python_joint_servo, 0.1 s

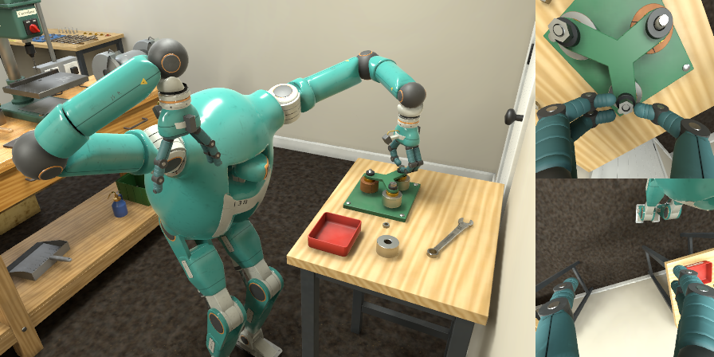R joints 168 103 -93 123 137 -115 -27, 281 -300 1161, 0 0 -100, 0 100 0, 126, tips 0 -75 146, 12 74 147, -12 74 147. L joints 102 97 -71 113 -77 88 -165, 446 357 936, -2 0 -100, -90 43 2, 21, tips 0 20 130, 12 -19 131, -12 -19 131. Torso joints 401. Base. Camera 957 -749 1591, -61 62 -50, 73 68 -5
right.servo_j([2.936, 1.799, -1.618, 2.142, 2.391, -2.012, -0.479])
right.gripper.move(0.126)
right.move_thumb(0.000, -0.075, 0.146)
right.move_index(0.012, 0.074, 0.147)
right.move_middle(-0.012, 0.074, 0.147)
left.servo_j([1.781, 1.693, -1.248, 1.967, -1.336, 1.541, -2.885])
left.gripper.move(0.021)
left.move_thumb(0.000, 0.020, 0.130)
left.move_index(0.012, -0.019, 0.131)
left.move_middle(-0.012, -0.019, 0.131)
torso.move(0.401)
base.move(0.000, 0.000, 0.000)

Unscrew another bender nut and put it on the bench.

left.servo_j([1.780, 1.693, -1.248, 1.967, -1.336, 1.540, -2.884])
left.gripper.move(0.015)
left.move_thumb(0.000, 0.015, 0.130)
left.move_index(0.012, -0.014, 0.131)
left.move_middle(-0.012, -0.014, 0.131)
